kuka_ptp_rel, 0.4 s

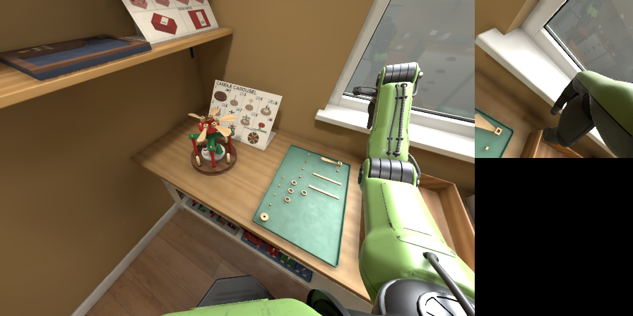R joints 62 39 61 -92 5, 601 -575 280, -16 -18 -97, 77 -64 0, 13, tips 15 27 124, 15 66 125, 7 44 75, -10 41 66. Torso joints 668. Base. Camera 129 -8 642, 68 -6 -73, -9 -100 0

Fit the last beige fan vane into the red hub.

PTP_REL {A1 -0.78, A2 -0.06, A3 -0.28, A4 0.81, A5 0.64}
GRIP(13.6)
